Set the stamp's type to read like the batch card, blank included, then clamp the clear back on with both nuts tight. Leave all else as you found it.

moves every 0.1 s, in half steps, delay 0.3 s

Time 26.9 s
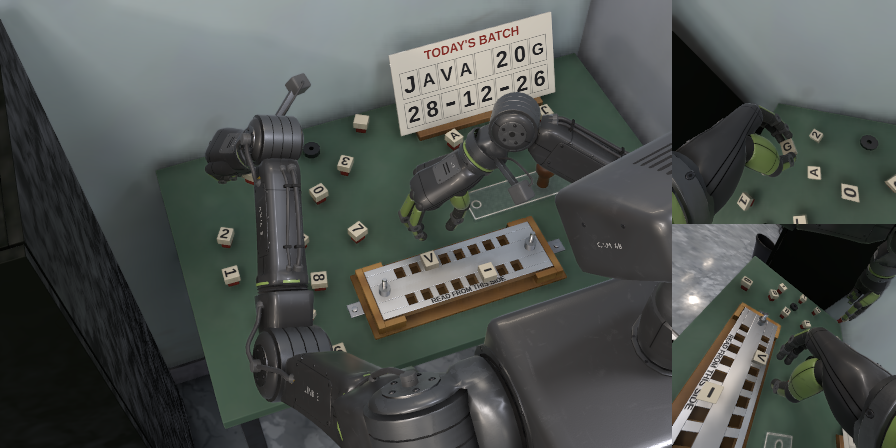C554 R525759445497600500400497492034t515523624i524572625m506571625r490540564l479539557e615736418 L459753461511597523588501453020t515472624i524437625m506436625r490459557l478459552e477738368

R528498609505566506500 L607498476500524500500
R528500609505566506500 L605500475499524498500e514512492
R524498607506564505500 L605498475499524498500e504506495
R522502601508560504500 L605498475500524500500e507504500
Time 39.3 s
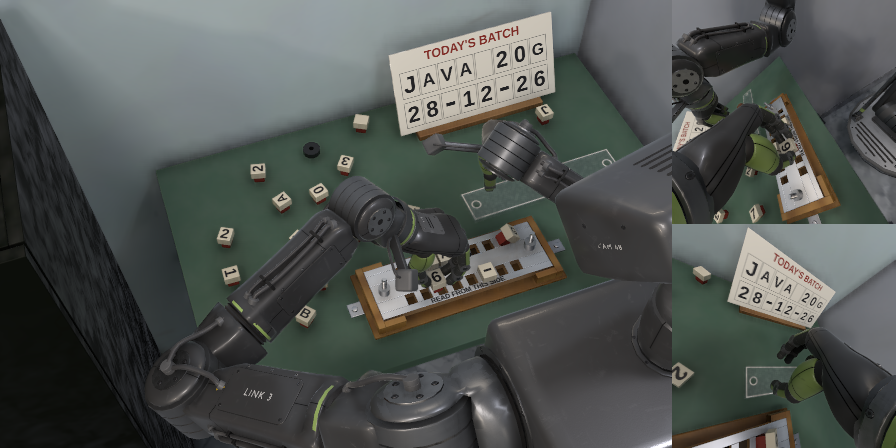C554 R549759467500600507521493597035t514522624i524572626m506572626r490540565l479539559e609745409 L527753411499600500406499467017t515469624i524436625m506437626r490458556l478458551e449720353

R564496594497546500500 L594506547
R562498591498546501500 L572524537
R557500587498544501500 L548538524
R545508568500534500500 L523542511
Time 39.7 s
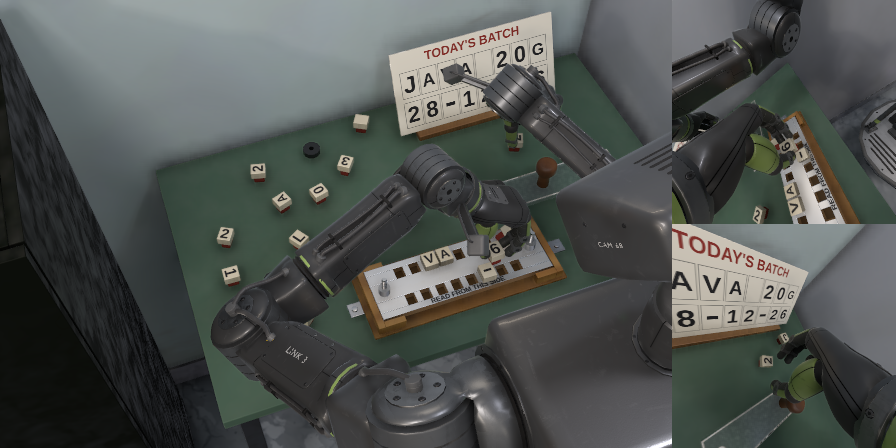C554 R563759489501600502555498583035t514522624i524572626m506572626r490540566l479539560e605737416 L549754423499600499406499467017t515469624i524437625m506437626r490458556l478458551e466724373

R530518545501522502500 L507534502
R515526521503510500500 L500520497
R505524506502504499500 L499506498
R502514499 L498500497
